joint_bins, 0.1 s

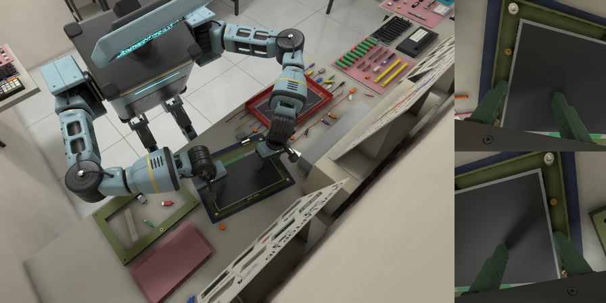R joints 120 18 -92 91 87 -79 82, 528 -11 29, 5 14 -99, -15 -98 -14, 62. L joints 128 41 -104 92 101 -72 40, 562 197 30, 0 -17 -99, -15 -97 17, 61. Torso joints 334. Base. Camera 880 -167 907, -44 27 -86, 57 82 -4

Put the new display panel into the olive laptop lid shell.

128 128 128 130 128 128 129 138 128 129 128 130 127 128 130 139 128 128 128 128
